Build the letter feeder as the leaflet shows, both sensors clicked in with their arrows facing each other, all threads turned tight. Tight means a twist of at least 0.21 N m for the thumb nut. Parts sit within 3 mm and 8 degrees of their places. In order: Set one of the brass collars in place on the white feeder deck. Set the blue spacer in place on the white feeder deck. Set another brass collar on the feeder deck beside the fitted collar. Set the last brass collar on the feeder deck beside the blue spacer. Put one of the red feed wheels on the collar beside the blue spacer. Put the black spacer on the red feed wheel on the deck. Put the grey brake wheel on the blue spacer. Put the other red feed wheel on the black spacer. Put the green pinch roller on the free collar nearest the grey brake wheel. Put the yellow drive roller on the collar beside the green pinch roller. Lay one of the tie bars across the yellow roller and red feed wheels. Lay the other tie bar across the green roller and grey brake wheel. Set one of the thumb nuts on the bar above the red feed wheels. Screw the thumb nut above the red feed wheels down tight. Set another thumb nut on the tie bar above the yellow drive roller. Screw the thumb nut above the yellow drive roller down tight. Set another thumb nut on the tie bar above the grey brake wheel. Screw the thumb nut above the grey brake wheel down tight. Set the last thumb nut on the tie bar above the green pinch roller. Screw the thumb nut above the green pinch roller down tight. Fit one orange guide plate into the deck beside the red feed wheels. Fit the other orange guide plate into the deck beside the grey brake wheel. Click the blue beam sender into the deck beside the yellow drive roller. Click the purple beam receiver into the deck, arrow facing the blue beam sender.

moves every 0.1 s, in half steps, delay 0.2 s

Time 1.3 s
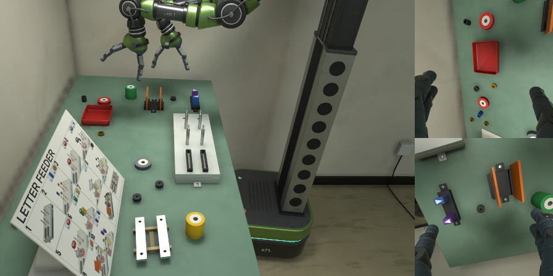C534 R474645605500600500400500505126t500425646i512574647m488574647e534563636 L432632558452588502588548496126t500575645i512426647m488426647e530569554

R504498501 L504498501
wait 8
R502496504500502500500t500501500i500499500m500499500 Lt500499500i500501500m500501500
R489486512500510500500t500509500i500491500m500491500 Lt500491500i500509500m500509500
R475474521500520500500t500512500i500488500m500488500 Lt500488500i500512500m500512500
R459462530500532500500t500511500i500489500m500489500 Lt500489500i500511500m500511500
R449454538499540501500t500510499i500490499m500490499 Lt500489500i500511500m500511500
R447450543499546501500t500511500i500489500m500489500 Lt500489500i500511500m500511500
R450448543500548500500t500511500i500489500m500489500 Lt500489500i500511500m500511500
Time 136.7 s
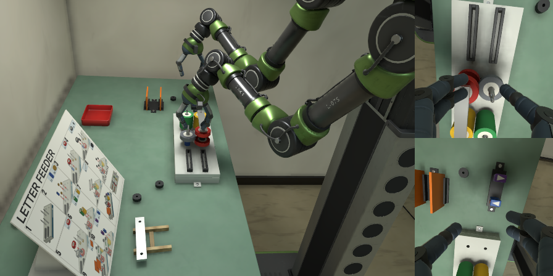C534 R497647597500600500594500534063t500460645i512539647m488539647e563621537 L503656496503600499401502488044t500531646i512470646m488470647e570618431

L463526371502496504500
L463526371
L463526371500496503500
L465526373
L465526373500496503500
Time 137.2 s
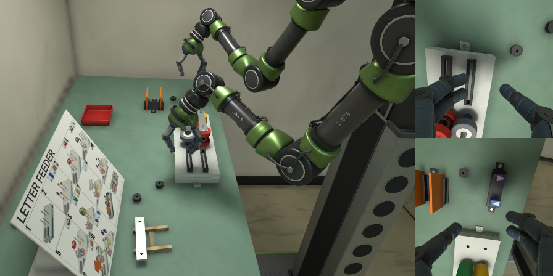C534 R497647597500600500594500534063t500460645i512539647m488539647e563621537 L494662469501600500401501486044t500531646i512470646m488470647e574625415

L465526373
L465524373499496501500
L463526371
L462524373500496500500
L463526371
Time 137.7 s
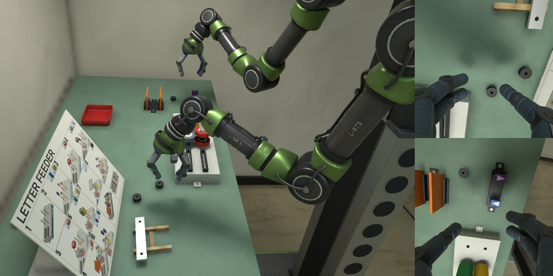C534 R497647597500600500594500534063t500460645i512539647m488539647e563621537 L487667445500600500401500484044t500531646i512470646m488470647e578628406

L465526373499496501500
L465526373499496501500
L465526376
L466526383
L475530412499498501500
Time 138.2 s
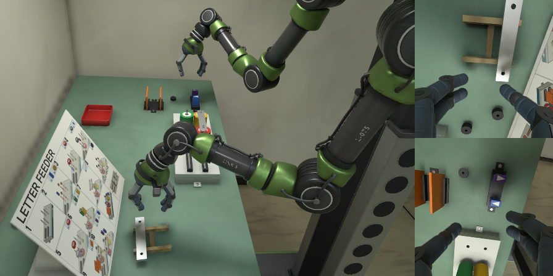C534 R497647597500600500594500534063t500460645i512539647m488539647e563621538 L477674415501600500402501481045t500531646i512470646m488470647e578628399

L485536445
L495528476
L500514492
hold
hold
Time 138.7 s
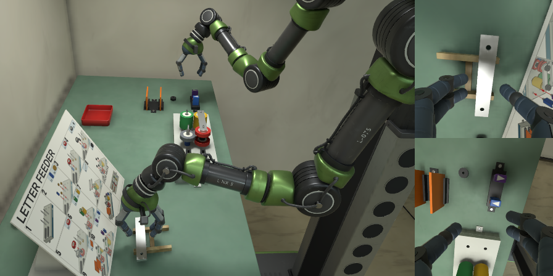C534 R497647597500600500594500534063t500460645i512539647m488539647e563621538 L474680403500600500402500480045t500531646i512470646m488470647e577628397

hold
L501508499t500494500i500505500m500505500
L501518499
L501526499t500494500m500505500
L501526499t500494500i500504500m500505500
L501518499501500501500t500494500i500504500m500505500
